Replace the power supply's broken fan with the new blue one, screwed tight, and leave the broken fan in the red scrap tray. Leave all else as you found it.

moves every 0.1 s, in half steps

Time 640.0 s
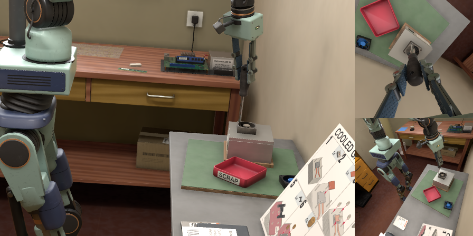C520 R557608660517597519427500568030e464508635

R507504497501396498500
R507504500501396498500
R506504502501394498500
R506504502501394498500e552568493
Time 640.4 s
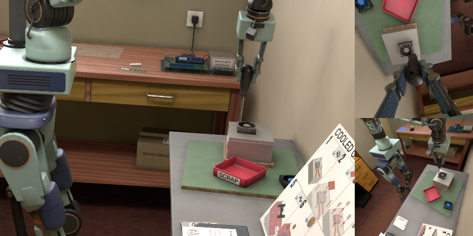C520 R558608660498597526400499498030e474522628

R505504503501394498500
R505504503501396498500
R502506504502394497500
R502506504502394497500
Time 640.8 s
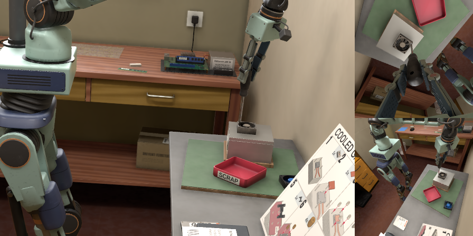C520 R559608660479597516438500422030e486534633

R504506505501398498500
R503506507501404498500
R501506506503418499500e515514521
R501506503503442499500
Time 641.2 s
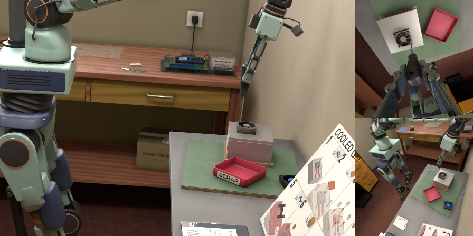C520 R559608661474597501493499400030e492539641

R502506501503464499500
R502506501503482499500
hold
hold
R500504500
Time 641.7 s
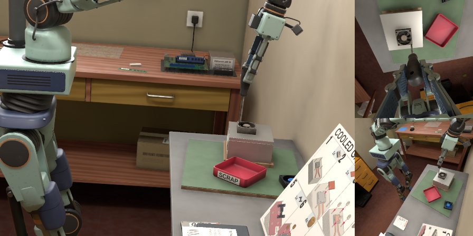C520 R559608661474596498509500400030e493539642

R500502500
R500496500501506498500
R500492500500516500500
R499490497500536500500
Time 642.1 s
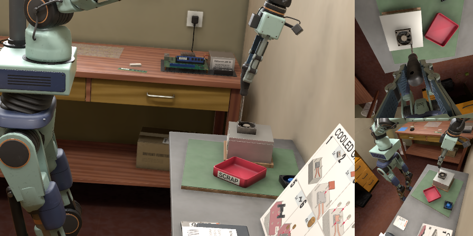C520 R559607661474597499504500400030e492538641

R499492494500558500500
R499494494500584500500e481492466
R499496494500600500500
R498498496500608500500
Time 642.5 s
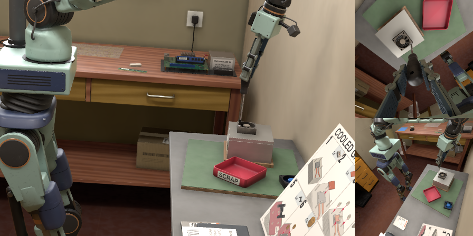C520 R559606660478597513449500414030e488536635

R495498497500610500500
R494498498502612501500
R494498498502610501500
R494498498500610500500e438438486
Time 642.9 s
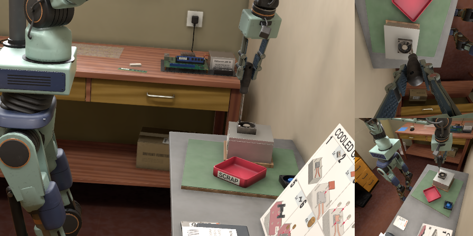C520 R558606660494596526402500480030e477525628

R496498499500612500500
R494498501500610500500
R496498502501612503500
R495498504501610503500
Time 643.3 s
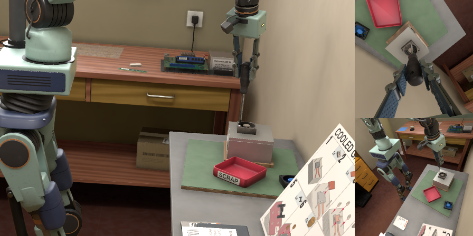C520 R557606660515597522419499559030e465510632

R497498505499612502500
R497498505498612499500
R498498506500610500500
R501500506500612500500e506480575
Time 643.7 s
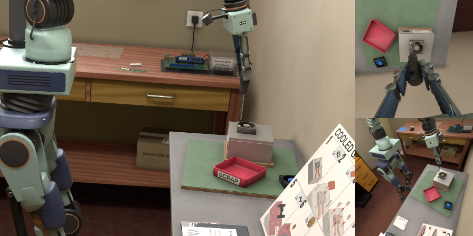C520 R556606661525597504489499599030e460499650

R503500507499612502500
R501500506499610502500
R504500505500610500500
R505500503500612500500
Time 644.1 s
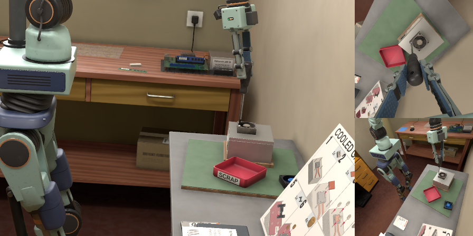C520 R557606662519597484566500575030e465500664

R505500503500612500500
R506502502498612499500
R506502502498612499500e554546528
R506502499498612499500
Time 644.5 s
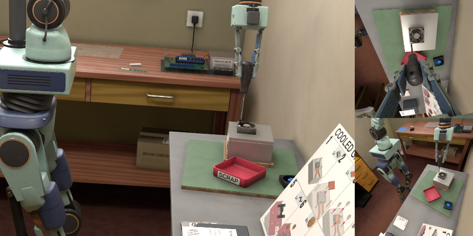C520 R558606663500597474600501501030e476508673

R504500498500610500500
R504500498501610498500
R504502498498608499500
R503502495498608499500
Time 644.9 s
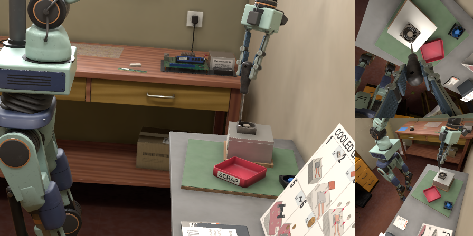C520 R559606662481597482569500427030e487520675

R503502495500600500500
R502502494500578500500
R501506496500558500500
R500508500500532500500
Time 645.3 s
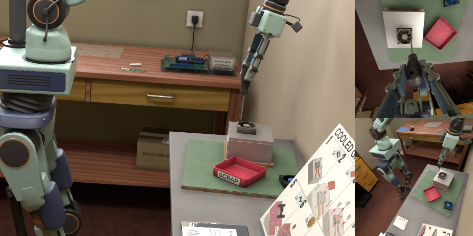C520 R559607661474596496515500401030e491526672

R500508500498512499500
R501504498498502499500
R500502500
R501502498
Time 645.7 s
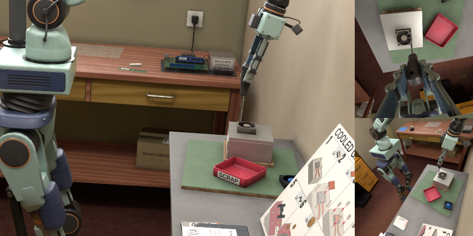C520 R559608661474596498509500400030e492527671

hold
hold
R500500500498488499500
R500500500498472499500
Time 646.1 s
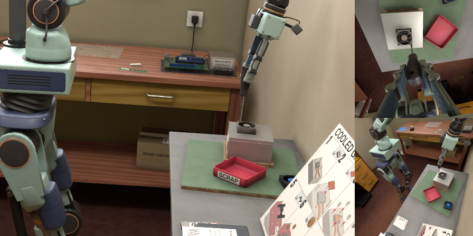C520 R559608661474596496515500401030e491526672

R499500502498448499500e492484502
R499500502500426500500
R499500502500408500500
R498500503500394500500
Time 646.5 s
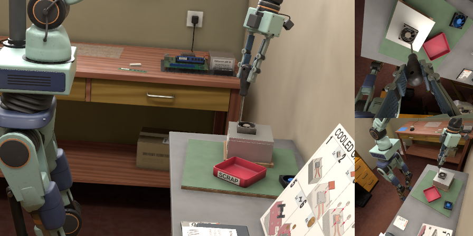C520 R559608662481597483568500426030e488521673

R498500503500388500500
R497500501500388500500
R496500499500388500500
R496500499500390500500
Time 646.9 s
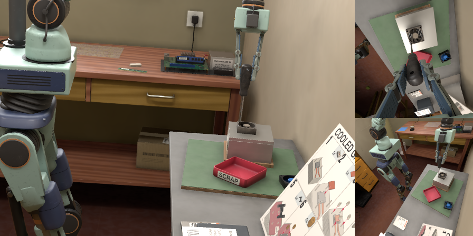C520 R557608663501597474600500502030e478509673

R497500498500388500500
R497500498499390502500
R498500496499392502500e459472449
R498500496499390502500
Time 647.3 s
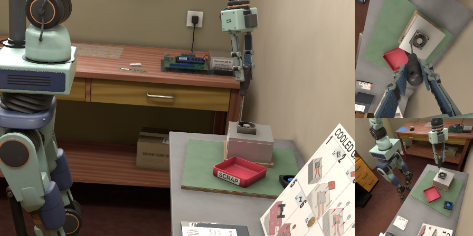C520 R556608662520597483566500575030e467501666

R499500494501388503500
R499500494501388503500
R499500494499386502500
R499502494498388499500
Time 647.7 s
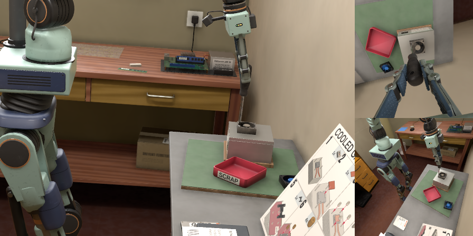C520 R556608661525597504488499599030e461500651

R501502496498390499500e507536412
R503502495500388500500
R504502493500386500500
R505502496501386498500
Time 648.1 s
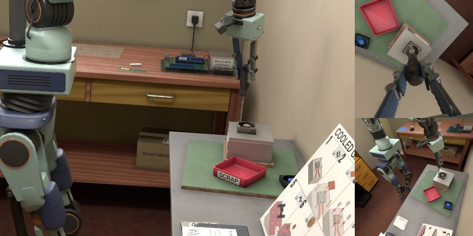C520 R557608660513597522418498557030e465510632

R506502499499388497500
R506502499499388497500
R506502502501390498500
R506502502501390498500
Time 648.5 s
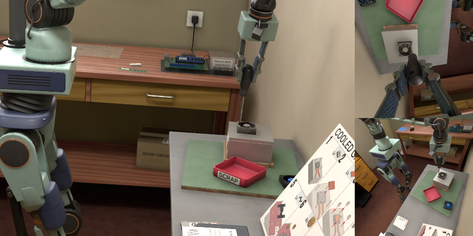C520 R558607659492597525403498477030e476525627

R505502503502390497500
R504502505502388497500
R503502507501390498500
R503502507501392498500e539536540
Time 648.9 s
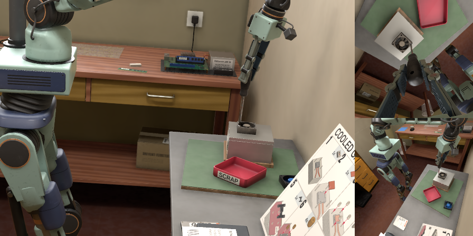C520 R559607660477597512452499412030e488536635

R501502506501400498500
R501502506503414499500
R499502504502438501500
R499502504500460500500
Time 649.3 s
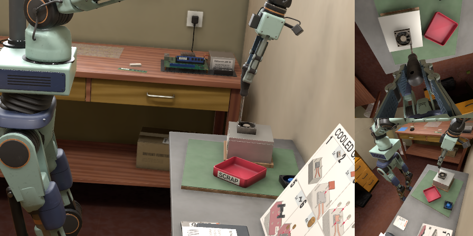C520 R559607661474597498506499400030e492539641

R499502502500482500500
R500502500502494501500
hold
hold
